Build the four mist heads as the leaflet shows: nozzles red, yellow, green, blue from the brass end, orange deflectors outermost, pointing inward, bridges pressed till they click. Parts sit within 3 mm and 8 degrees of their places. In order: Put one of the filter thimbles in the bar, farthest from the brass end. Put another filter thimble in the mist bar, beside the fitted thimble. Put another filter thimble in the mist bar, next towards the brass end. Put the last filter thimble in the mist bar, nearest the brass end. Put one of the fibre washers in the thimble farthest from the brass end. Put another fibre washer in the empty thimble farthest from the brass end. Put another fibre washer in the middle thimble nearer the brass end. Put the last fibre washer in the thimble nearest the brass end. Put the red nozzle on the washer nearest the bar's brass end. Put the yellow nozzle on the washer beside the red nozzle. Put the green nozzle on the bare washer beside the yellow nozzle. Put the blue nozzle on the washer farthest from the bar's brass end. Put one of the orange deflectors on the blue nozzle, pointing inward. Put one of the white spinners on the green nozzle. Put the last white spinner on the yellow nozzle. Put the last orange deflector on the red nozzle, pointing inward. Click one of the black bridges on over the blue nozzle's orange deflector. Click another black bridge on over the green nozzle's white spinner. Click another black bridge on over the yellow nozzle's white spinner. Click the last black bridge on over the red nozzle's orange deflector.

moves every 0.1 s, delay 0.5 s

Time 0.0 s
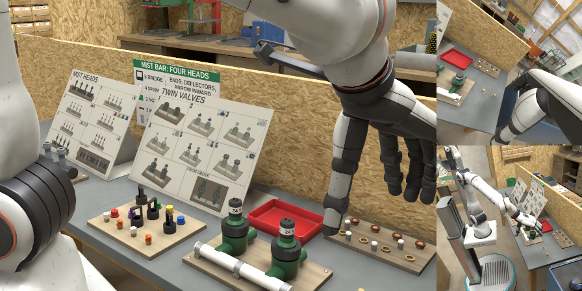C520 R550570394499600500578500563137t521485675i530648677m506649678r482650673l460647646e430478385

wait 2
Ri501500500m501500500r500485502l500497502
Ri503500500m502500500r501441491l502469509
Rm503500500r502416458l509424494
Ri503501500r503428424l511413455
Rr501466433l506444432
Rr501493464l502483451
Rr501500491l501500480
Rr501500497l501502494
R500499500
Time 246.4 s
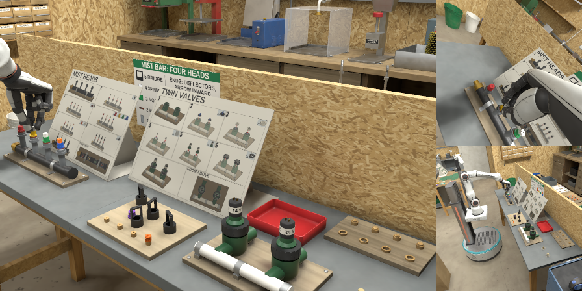C520 R350609600502600502522497598006t521553676i534578678m509580678r486559584l470558576e295519480

Rt500499500i500501500m500502500
Rt500498500i500502500m500502500
Rt500497500i500503500m500503500
Rt500497500i500504500m500503500
Ri500505500r500499503l500499502
Rr500497504l500500504
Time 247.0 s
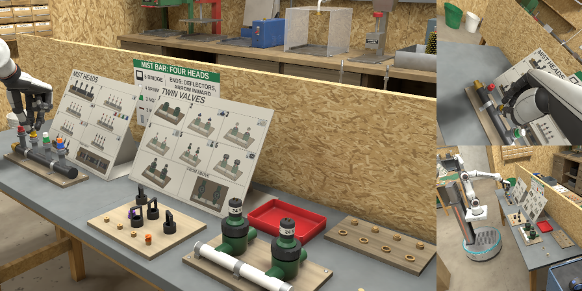C520 R350609600502600502522497598007t521552677i534579678m509581678r486559584l470558576e295519480

Rr500497505l500500504
Rr500498504l500500504
Rr500500503
Rr500500503l500500502
Rl500499502
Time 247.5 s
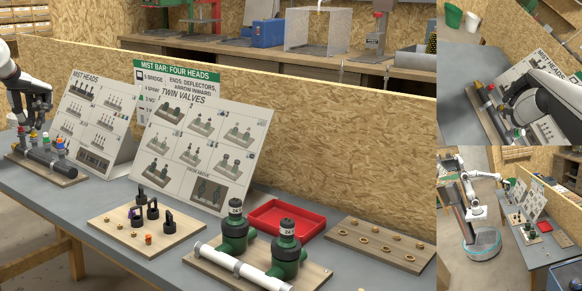C520 R350609600502600502522497598015t521548676i534584678m509585678r486558586l469557577e295519480

Rr500501502
R500498499r500501502l501499501
R500491499l501499501
R502483497500501500500
R513480485
R525481472500503500500
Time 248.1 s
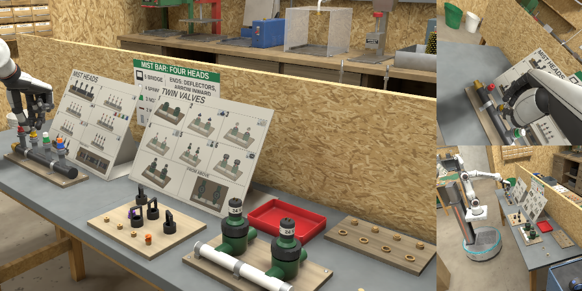C520 R350609600502600502522497598016t521548676i534586678m509585678r486556592l469556583e295519480

R532487464500506501500
R535493460500510501500
R537497459499514500500
R537499458499517500500
R536501459499518500500
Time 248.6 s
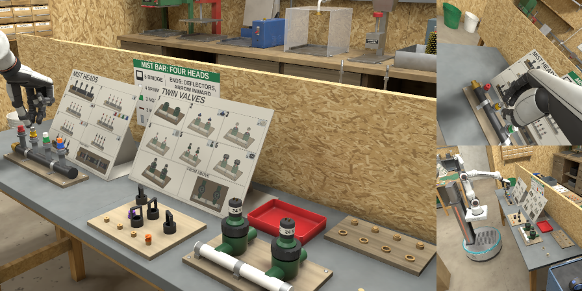C520 R356601594503600503524497597016t521548676i534586678m509585678r486557594l470555584e292520477

R537501459499518499500
R537502459498518499500
R537503459498518500500
R536503460498519500500
R536504459498519499500
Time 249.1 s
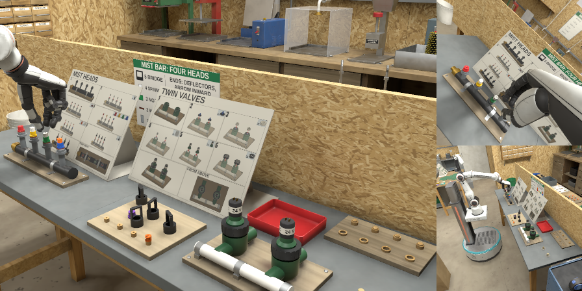C520 R374599573501600504548496588016t521548676i534586678m509585678r486557594l470555584e283521474

R537504459499518499500
R537504459499518499500
R537505459498519499500
R537506459498519499500
R536506459499518499500
